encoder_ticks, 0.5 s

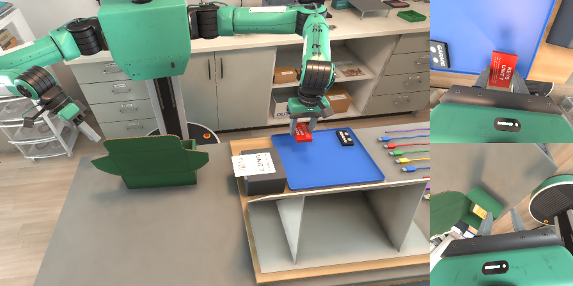R joints 83 62 -74 121 -85 73 -70, 524 -205 129, 19 42 -89, -73 -54 -41, 41. L joints 100 64 -100 91 94 -88 18, 604 457 80, 1 -1 -100, -14 -99 0, 49. Torso joints 509. Base. Camera 1164 92 659, -70 9 -71, 18 98 -5
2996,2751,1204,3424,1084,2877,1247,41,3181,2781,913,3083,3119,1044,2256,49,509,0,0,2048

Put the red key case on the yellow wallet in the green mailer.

2996,2751,1204,3423,1084,2877,1247,41,3239,2692,951,3145,3172,976,2161,44,508,0,0,2048
